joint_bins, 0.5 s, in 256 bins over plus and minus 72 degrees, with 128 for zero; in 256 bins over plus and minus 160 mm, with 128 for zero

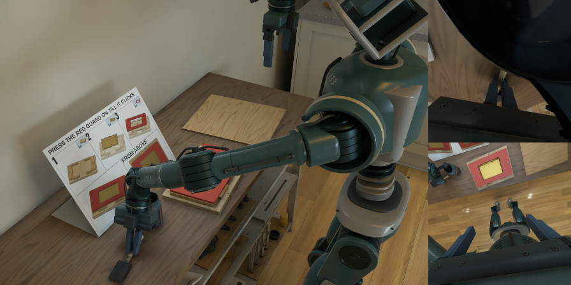R joints 134 13 -84 96 -46 98 -90, 288 18 499, 0 0 -100, 0 -100 0, 110. L joints 78 39 -118 61 77 -71 -47, 514 423 15, -9 42 -90, -98 -19 0, 10. Torso joints 482. Base. Camera -108 1074 999, 40 -71 -58, -87 -49 0

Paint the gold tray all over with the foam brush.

128 128 128 128 128 128 128 255 138 147 141 143 142 128 115 0 128 128 128 128
